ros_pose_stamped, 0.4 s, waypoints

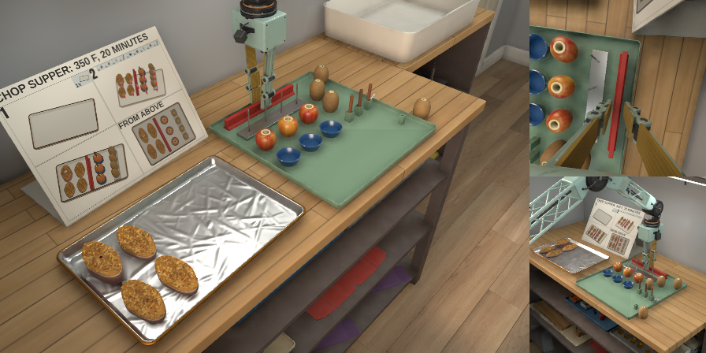R 1026 19 48, 0 0 -100, 100 0 0, 30. Camera 211 810 728, 54 -53 -65, -71 -71 -1
pose: {position: {x: 1.0264, y: 0.0185, z: 0.0484}, orientation: {x: 0.707, y: 0.707, z: -0.001, w: 0.001}}
gripper: {position: 0.0297}

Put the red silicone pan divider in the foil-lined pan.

pose: {position: {x: 1.0263, y: 0.0187, z: 0.0434}, orientation: {x: 0.707, y: 0.707, z: 0.000, w: 0.002}}
gripper: {position: 0.0067}
